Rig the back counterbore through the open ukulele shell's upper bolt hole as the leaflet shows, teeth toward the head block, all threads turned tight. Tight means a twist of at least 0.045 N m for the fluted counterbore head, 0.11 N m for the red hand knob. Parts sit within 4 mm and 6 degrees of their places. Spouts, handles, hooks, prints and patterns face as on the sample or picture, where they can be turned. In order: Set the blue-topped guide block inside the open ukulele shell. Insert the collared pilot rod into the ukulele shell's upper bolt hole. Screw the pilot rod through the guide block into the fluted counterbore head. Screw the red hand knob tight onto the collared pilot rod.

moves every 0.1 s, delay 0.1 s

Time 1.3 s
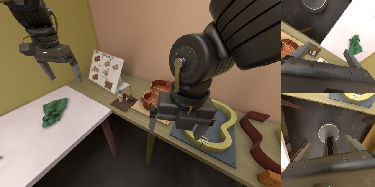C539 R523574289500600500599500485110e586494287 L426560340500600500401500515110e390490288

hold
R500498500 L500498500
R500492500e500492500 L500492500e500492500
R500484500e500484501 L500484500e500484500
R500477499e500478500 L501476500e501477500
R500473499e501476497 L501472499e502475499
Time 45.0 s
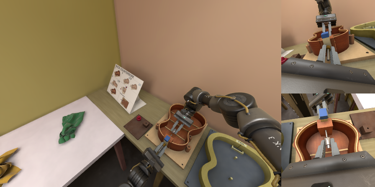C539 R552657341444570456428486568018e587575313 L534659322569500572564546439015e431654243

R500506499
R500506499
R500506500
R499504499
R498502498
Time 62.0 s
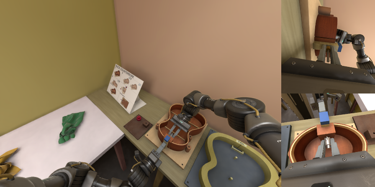C539 R546661335444570455428485568018e593578310 L534659323569500572508401493015e428645281

L500500500536500538500
L500500500536500538500
L500500499537500538500e506495511
L500500500536500538500
L500500500536500537500
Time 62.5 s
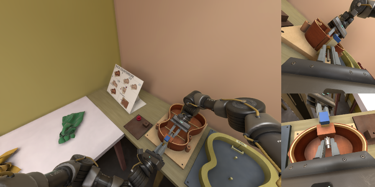C539 R546661335444570456428485568018e593578310 L534659322569500573566457438015e430642287

L500500500531500532500
L500500500525500526500e505495509
L500499500515500516500
L500499500
hold
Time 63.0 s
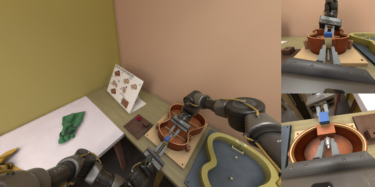C539 R546661335444570455428485568018e593578310 L534659323569500573571525434015e433639291

hold
L500500500501500501516
hold
hold
hold
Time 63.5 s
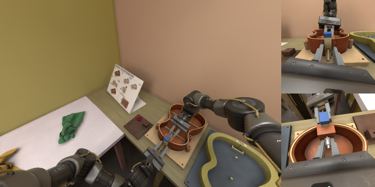C539 R546661335444570455428486568018e592578310 L534659322569500573570526434030e433639291

L499499499499500499500
L498497496498500497500
L495493493495500495500
L492488488492500492500e487505490
L488486490491501491500e480504490
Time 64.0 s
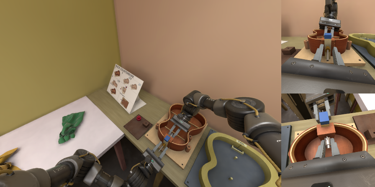C539 R546661335444570455428486568018e592578310 L533657320569500573571519433030e432640290

L484485497491502492500
L479485511492503494500
L475488527493504498500
L473493538495505501500
L471496543496506503500
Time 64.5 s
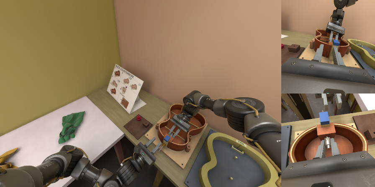C539 R546661335444570455428486568018e592578310 L523650326572504569569502428030e418636294

L469500545496506504500e461454534
L469503546496506504500
L469506547497506504500
L470509546497507504500
L470512545496507504500
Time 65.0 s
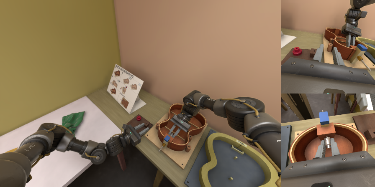C539 R546661335444570455428486568018e592578310 L507651350578513561561502421030e399614309

L470515545496506504500
L471517542496505504500
L475517537497505504500e500486508
L481514529498504503500
L488509519498503502500
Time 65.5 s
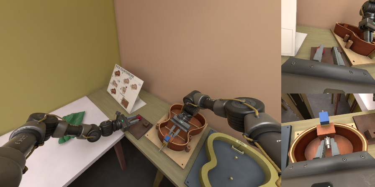C539 R546661335444570455428486568018e592578310 L493659370583521552553500415030e393602314

L494505509
L497502504500500501500
hold
hold
hold
hold
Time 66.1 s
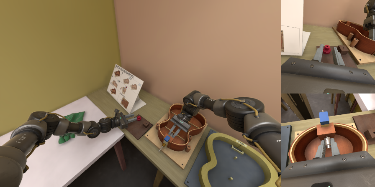C539 R546661335444570455428486568018e592578310 L490661375584524549551500414030e394601315

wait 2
L503502501
L506504503
L510507506
L512509508
L514509508
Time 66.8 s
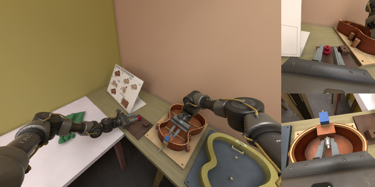C539 R546661335444570455428486568018e592578310 L492664377584524549551500414030e397603315

L513507508
L510505506
L506504503
L502502501
hold
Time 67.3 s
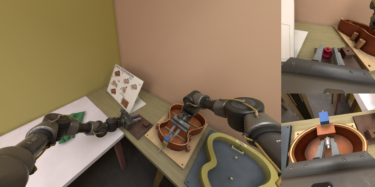C539 R546661335444570455428486568018e592578310 L498667380584524549551500414030e404607317

hold
L500500500500500500469
hold
hold
hold
hold
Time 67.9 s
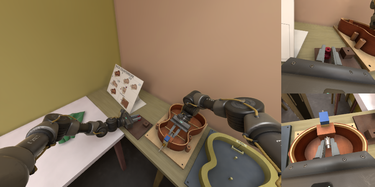C539 R546661335444570455428486568018e592578310 L498667380584524549551500414019e404607317

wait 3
L499496499
L498492498499500501500
L495490494496501503500
L492491489493502505500
L493493482489503507500
L495497475486503509500
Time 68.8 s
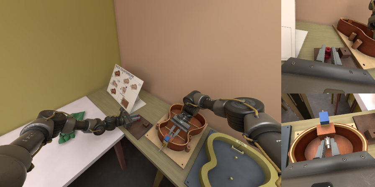C539 R546661335444570455428486568018e592578310 L496664377583530547550498413019e400601318

L500500470484503510500
L506501468483504511500e500471512
L511501467483504511500e507472514
L512501467483504511500
L512501466484504511500
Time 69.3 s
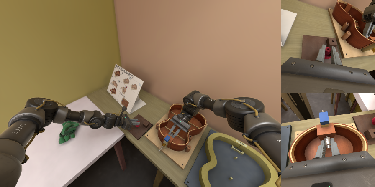C539 R546661335444570455428486568018e592578310 L497663362578555531547482414019e396587323

L512499466484504512500
L512499466483504512500
L511499467483504511500
L511499466484504511500
L512499465484503511500
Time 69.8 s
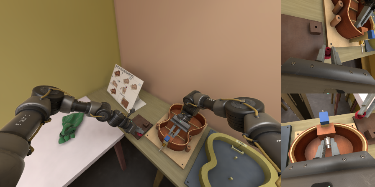C539 R546661335444570455428486568018e592578310 L503663345566575506547466418019e405577329

L512498465483503511500e532485511
L512498465483504511500
L513497467483504511500
L514497468483504511500
L516497470484504511500
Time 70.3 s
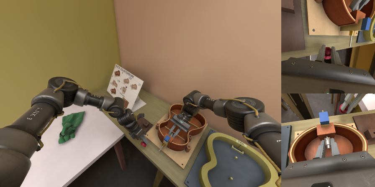C539 R546661335444570455428486568018e592578310 L509662327550584478550452428019e422570334

L519497471484504511500
L520496473484503511500
L520496475485503511500
L518497481487503508500
L515497488490502506500
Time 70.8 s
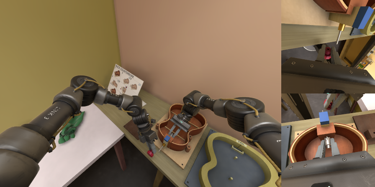C539 R546661335444570455428486568018e592578310 L518661312531582452557443440019e443570335

L510498495495501503500
L506499500498501501500
L503500502
hold
hold
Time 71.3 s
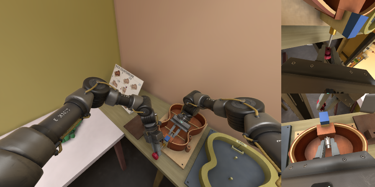C539 R546661335444570455428486568018e592578310 L523660309525578443558441444019e453571334

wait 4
L500500500
L500501502
L501501503
L503500503
L504500503
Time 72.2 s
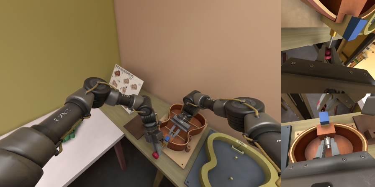C539 R546661335444570455428486568018e592578310 L524660310525578443558441444019e453571334

L504500504
L504500504
L503500504500499501500
L503500504
L504500504
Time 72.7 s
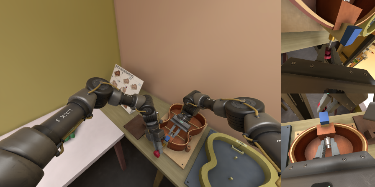C539 R546661335444570455428486568018e592578310 L526660312525579443559441445019e456571333

L503500503
hold
hold
L500500500
hold
hold
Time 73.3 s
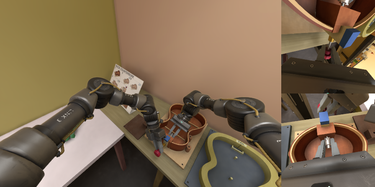C539 R546661335444570455428486568018e592578310 L526660313525579443559441444019e457571333

hold
L500500500500500500535
hold
hold
hold
L500500500
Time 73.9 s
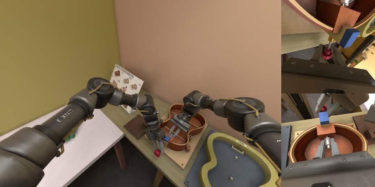C539 R546661335444570455428486568018e592578310 L526660313525579443559441445043e457571333

hold
hold
L500500500501499499500
L501500500502498498500
L500500499503495495500
L498500498505493493500
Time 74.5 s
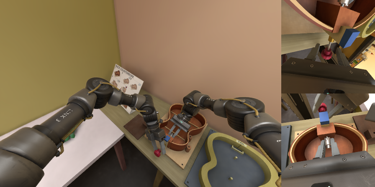C539 R546661335444570455428486568018e592578310 L527660313526579445559441445054e455571333

L497500496507491490500
L497500495509489488500
L497500496510488488500
L497499496509488488500
L497499496509488488500
